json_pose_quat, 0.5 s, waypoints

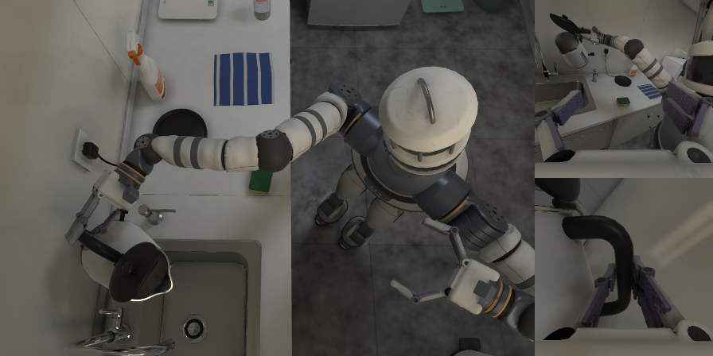R 700 -359 366, 97 24 -1, 17 -65 74, 22. L 254 118 402, 22 -96 -20, -93 -26 25, 120. Camera 498 -12 1104, -21 -22 -95, -72 70 -1
{"right": {"position": [0.700, -0.359, 0.366], "rotation": [0.206, 0.612, 0.365, 0.671], "gripper": 0.022}, "left": {"position": [0.254, 0.118, 0.402], "rotation": [0.454, 0.661, -0.402, 0.442], "gripper": 0.120}}

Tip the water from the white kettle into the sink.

{"right": {"position": [0.669, -0.336, 0.355], "rotation": [0.322, 0.539, 0.389, 0.674], "gripper": 0.000}, "left": {"position": [0.253, 0.119, 0.402]}}
